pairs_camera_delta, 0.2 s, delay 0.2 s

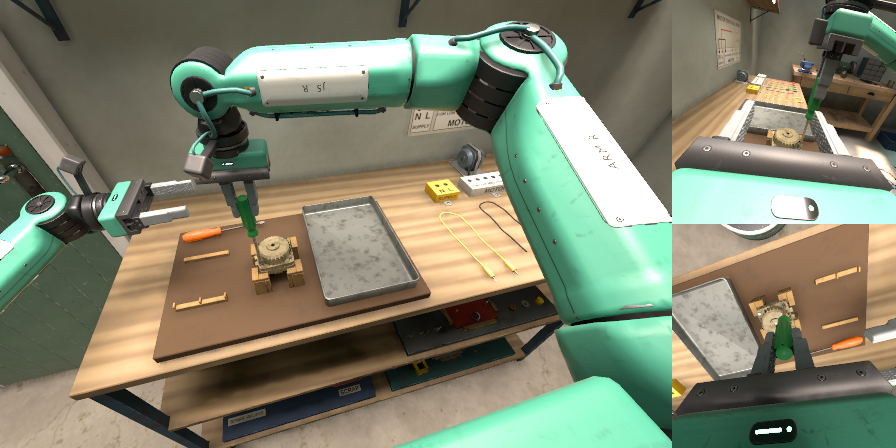R -162 -28 494, 0 72 69, -99 10 -11, 21. L -291 -49 529, 97 -19 18, 26 66 -71, 75. Base. Camera 582, 0 -73 -68

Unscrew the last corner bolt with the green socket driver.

R: position x=+1 y=-1 z=+0 rotation rx=-0.1 ry=-38.4 rz=-35.9 grip=-21 | L: position x=+0 y=+0 z=+0 | base forward=+0 left=+0 turn_left=+0.0
